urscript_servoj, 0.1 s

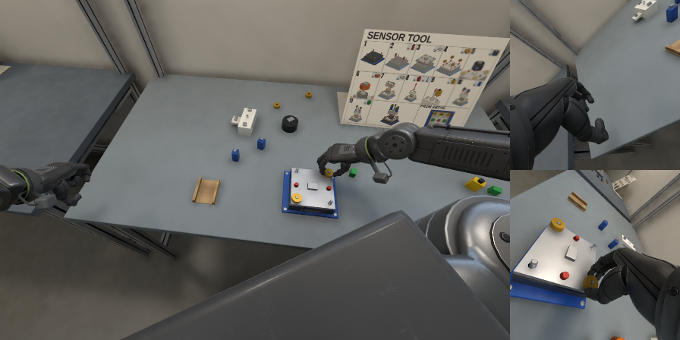R joints 91 103 -123 124 91 -30 -30, 335 -354 63, 0 1 -100, 75 66 1, 19, tips 11 24 104, 21 54 105, 5 56 105, -8 35 48, -18 35 43. L joints 106 69 -124 118 62 -38 38, 491 256 132, 0 0 -100, -92 40 0, 20, tips 14 -17 90, 14 -62 92, 5 -36 62, -9 -34 55, -18 -32 50. Torso joints 749. Base. Head -23 57. Camera 116 -27 586, 50 -21 -84, -39 -92 0
servoj([1.5950, 1.8058, -2.1438, 2.1677, 1.5838, -0.5211, -0.5313]) # right
rq_move(196) # right
set_thumb([0.011, 0.024, 0.104]) # right
set_index([0.021, 0.054, 0.105]) # right
set_middle([0.005, 0.056, 0.105]) # right
set_ring([-0.008, 0.035, 0.048]) # right
set_little([-0.018, 0.035, 0.043]) # right
servoj([1.8491, 1.2105, -2.1716, 2.0570, 1.0868, -0.6623, 0.6706]) # left
rq_move(193) # left
set_thumb([0.014, -0.017, 0.090]) # left
set_index([0.014, -0.062, 0.092]) # left
set_middle([0.005, -0.036, 0.062]) # left
set_ring([-0.009, -0.034, 0.055]) # left
set_little([-0.018, -0.032, 0.050]) # left
set_torso([0.749])
set_base([0.000, 0.000, 0.0000])
set_head([-0.3987, 0.9983])

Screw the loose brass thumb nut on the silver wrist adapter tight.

servoj([1.5959, 1.8035, -2.1426, 2.1658, 1.5830, -0.5229, -0.5349]) # right
rq_move(242) # right
set_thumb([0.016, 0.038, 0.100]) # right
set_index([0.019, 0.048, 0.104]) # right
set_middle([0.005, 0.049, 0.102]) # right
set_ring([-0.008, 0.036, 0.048]) # right
rq_move(191) # left
set_thumb([0.014, -0.016, 0.091]) # left
set_index([0.015, -0.062, 0.091]) # left
set_little([-0.017, -0.032, 0.049]) # left
set_base([0.000, 0.000, 0.0002])
